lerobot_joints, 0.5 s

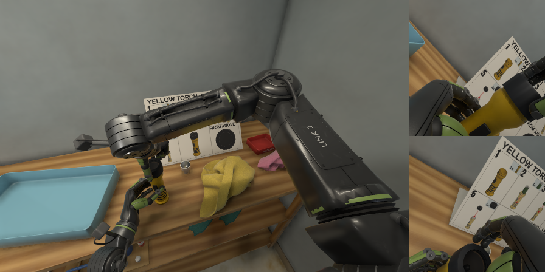R joints 106 15 -98 107 69 -94 111, 465 -10 179, 0 1 -100, 94 -33 0, 69, tips 15 5 125, 23 88 126, 6 89 126, -10 41 64, -21 38 58. L joints -5 8 -22 114 -150 18 -113, 460 -7 93, 36 -93 0, -93 -36 0, 34, tips 15 -25 124, 22 -74 125, 4 -74 125, -12 -74 122, -28 -71 109. Torso joints 352. Base. Head -22 38. Camera 101 -32 554, 73 -30 -62, -37 -93 0
{"right_j1.pos": 105.7, "right_j2.pos": 14.9, "right_j3.pos": -98.2, "right_j4.pos": 106.9, "right_j5.pos": 68.6, "right_j6.pos": -94.4, "right_j7.pos": 110.6, "right_grip.pos": 72, "right_thumb_x.pos": 14.9, "right_thumb_y.pos": 4.6, "right_thumb_z.pos": 124.6, "right_index_x.pos": 23.5, "right_index_y.pos": 88.2, "right_index_z.pos": 125.7, "right_middle_x.pos": 6.3, "right_middle_y.pos": 89.0, "right_middle_z.pos": 125.6, "right_ring_x.pos": -9.7, "right_ring_y.pos": 40.9, "right_ring_z.pos": 64.0, "right_little_x.pos": -21.3, "right_little_y.pos": 38.3, "right_little_z.pos": 57.7, "left_j1.pos": -4.9, "left_j2.pos": 8.0, "left_j3.pos": -22.4, "left_j4.pos": 114.4, "left_j5.pos": -150.4, "left_j6.pos": 18.2, "left_j7.pos": -112.9, "left_grip.pos": 35, "left_thumb_x.pos": 15.3, "left_thumb_y.pos": -25.1, "left_thumb_z.pos": 124.2, "left_index_x.pos": 21.5, "left_index_y.pos": -73.8, "left_index_z.pos": 125.1, "left_middle_x.pos": 4.3, "left_middle_y.pos": -74.3, "left_middle_z.pos": 125.3, "left_ring_x.pos": -11.8, "left_ring_y.pos": -74.4, "left_ring_z.pos": 121.5, "left_little_x.pos": -27.6, "left_little_y.pos": -70.9, "left_little_z.pos": 109.0, "t1.pos": 352.3, "forward.pos": 0.0, "left.pos": 0.0, "turn_left.pos": 0.0, "pan.pos": -22.0, "tilt.pos": 38.1}

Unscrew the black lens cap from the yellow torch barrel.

{"right_j1.pos": 107.9, "right_j2.pos": -2.5, "right_j3.pos": -104.8, "right_j4.pos": 78.5, "right_j5.pos": 95.2, "right_j6.pos": -112.6, "right_j7.pos": 152.8, "right_grip.pos": 62, "right_thumb_x.pos": 15.0, "right_thumb_y.pos": 9.0, "right_thumb_z.pos": 124.5, "right_index_x.pos": 23.5, "right_index_y.pos": 84.2, "right_index_z.pos": 125.7, "right_middle_x.pos": 6.3, "right_middle_y.pos": 83.0, "right_middle_z.pos": 125.7, "right_ring_x.pos": -9.7, "right_ring_y.pos": 39.8, "right_ring_z.pos": 66.5, "right_little_x.pos": -21.4, "right_little_y.pos": 39.3, "right_little_z.pos": 59.9, "left_j1.pos": -4.9, "left_j2.pos": 8.0, "left_j3.pos": -22.4, "left_j4.pos": 114.2, "left_j5.pos": -150.3, "left_j6.pos": 18.1, "left_j7.pos": -112.9, "left_grip.pos": 20, "left_thumb_x.pos": 17.9, "left_thumb_y.pos": -64.2, "left_thumb_z.pos": 107.2, "left_index_x.pos": 20.3, "left_index_y.pos": -52.7, "left_index_z.pos": 119.2, "left_middle_x.pos": 4.5, "left_middle_y.pos": -62.5, "left_middle_z.pos": 122.0, "left_ring_x.pos": -11.5, "left_ring_y.pos": -68.5, "left_ring_z.pos": 120.4, "left_little_x.pos": -27.7, "left_little_y.pos": -68.8, "left_little_z.pos": 108.6, "t1.pos": 353.0, "forward.pos": 0.0, "left.pos": -0.2, "turn_left.pos": 0.0, "pan.pos": -22.0, "tilt.pos": 38.1}
